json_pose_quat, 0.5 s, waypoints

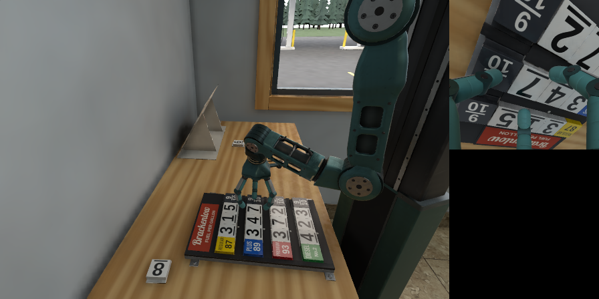R 217 -178 49, 9 18 -98, 40 89 20, 65, tips 0 -38 150, 37 21 153, -36 21 152. Base. Camera 489 392 573, -25 -85 -47, -96 29 -1
{"arm": {"position": [0.217, -0.178, 0.049], "rotation": [0.024, 0.210, 0.972, 0.098], "gripper": 0.065, "thumb": [0.000, -0.038, 0.150], "index": [0.037, 0.021, 0.153], "middle": [-0.036, 0.021, 0.152]}, "base": [0.000, 0.000, 0.000]}

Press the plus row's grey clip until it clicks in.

{"arm": {"position": [0.174, -0.181, 0.094], "rotation": [0.009, 0.255, 0.964, 0.070], "gripper": 0.103, "thumb": [0.000, -0.063, 0.152], "index": [0.050, 0.028, 0.153], "middle": [-0.049, 0.028, 0.152]}}
